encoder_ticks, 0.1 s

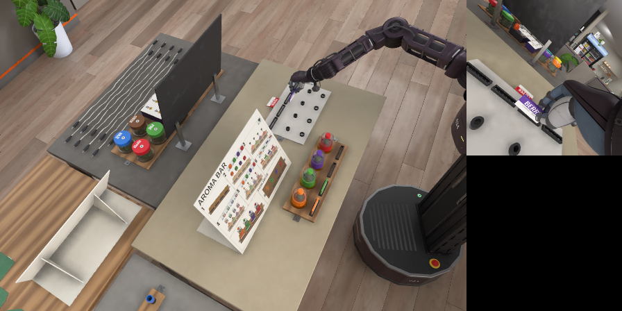R joints 95 46 -119 75 51 -45 80, 650 -322 84, 13 -5 -99, 90 -40 14, 0, tips 12 33 104, 20 45 105, 4 45 105, -8 33 49, -18 33 44. Torso joints 669. Base. Camera 733 744 1201, 12 -54 -83, -99 -9 -8
3129,2567,693,2901,2630,1532,2955,0,12,33,104,20,45,105,4,45,105,-8,33,49,-18,33,44,669,0,0,2048

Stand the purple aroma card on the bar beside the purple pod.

3154,2571,715,3042,2584,1421,3049,0,15,50,97,18,37,101,4,36,100,-9,34,48,-18,34,43,669,0,0,2048
